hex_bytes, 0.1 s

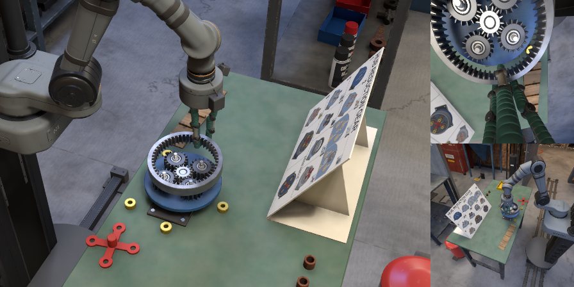R -2 1040 1095, 1 100 3, -99 1 -11, 24. Base. Camera 1135, 2 70 72, 100 -3 0

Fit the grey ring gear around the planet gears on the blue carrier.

7FF7FD8107F88127FEFFF800800800
